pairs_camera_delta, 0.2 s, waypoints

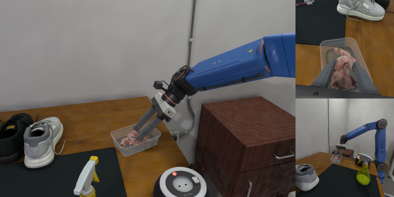R -37 131 867, -67 72 20, -21 -44 88, 54. Camera 562, 1 -89 -45

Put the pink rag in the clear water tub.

position x=+7 y=-23 z=-11
